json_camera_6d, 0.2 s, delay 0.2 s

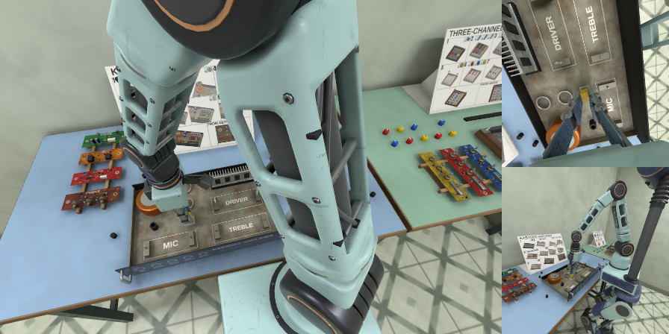R -175 127 628, 0 59 81, 24 78 -57, 16. Base. Camera 644, 0 -59 -81
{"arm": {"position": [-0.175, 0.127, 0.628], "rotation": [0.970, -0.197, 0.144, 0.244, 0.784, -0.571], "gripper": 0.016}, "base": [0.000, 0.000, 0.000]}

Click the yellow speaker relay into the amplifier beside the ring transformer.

{"arm": {"position": [-0.175, 0.131, 0.634], "rotation": [0.970, -0.198, 0.144, 0.245, 0.784, -0.571], "gripper": 0.000}, "base": [0.000, 0.000, 0.000]}
